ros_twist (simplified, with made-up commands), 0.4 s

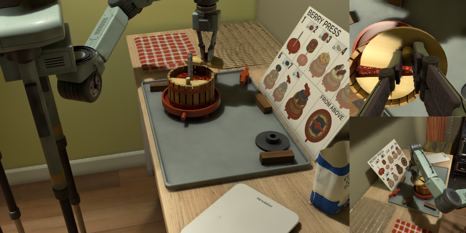R 656 -14 182, 1 0 -100, 85 -52 1, 13. Base. Camera 246 -1202 772, 20 81 -56, 96 -26 -4

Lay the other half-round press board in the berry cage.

twist: {linear: {x: -0.115, y: -0.012, z: 0.002}, angular: {x: 0.00, y: 0.01, z: 0.44}}
gripper: {position: 0.007}
cmd_vel: {linear: {x: 0.000, y: 0.000}, angular: {z: 0.000}}
